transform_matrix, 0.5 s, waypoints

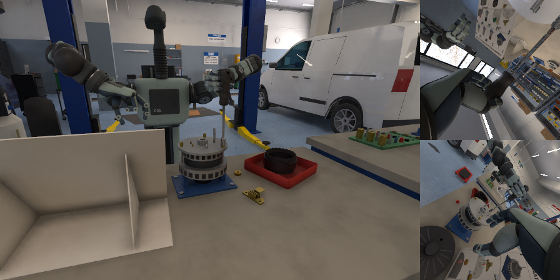R 551 -139 242, 3 21 -98, 11 97 22, 53, tips 13 7 104, 20 72 105, 6 72 106, -8 34 55. L 621 116 331, 99 10 -1, -10 99 1, 24, tips 13 -20 104, 17 -56 105, 4 -57 105, -10 -58 102. Base. Camera 1193 -116 384, -90 30 -33, 31 95 1
right matrix: -0.993 0.114 0.031 0.551 0.118 0.970 0.213 -0.139 -0.006 0.215 -0.977 0.242; gripper: 0.053; thumb: 0.013 0.007 0.104; index: 0.020 0.072 0.105; middle: 0.006 0.072 0.106; ring: -0.008 0.034 0.055
left matrix: -0.011 -0.102 0.995 0.621 0.006 0.995 0.102 0.116 -1.000 0.007 -0.011 0.331; gripper: 0.024; thumb: 0.013 -0.020 0.104; index: 0.017 -0.056 0.105; middle: 0.004 -0.057 0.105; ring: -0.010 -0.058 0.102
base: 0.000 0.000 0.000

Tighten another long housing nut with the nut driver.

right matrix: -0.993 0.114 0.031 0.551 0.118 0.970 0.213 -0.140 -0.006 0.215 -0.977 0.242; index: 0.020 0.073 0.105; middle: 0.005 0.072 0.105; ring: -0.009 0.034 0.055
left matrix: -0.005 -0.151 0.989 0.620 0.006 0.989 0.151 0.116 -1.000 0.006 -0.004 0.333; gripper: 0.009; thumb: 0.015 -0.052 0.091; index: 0.017 -0.039 0.099; middle: 0.004 -0.047 0.102; ring: -0.010 -0.052 0.100
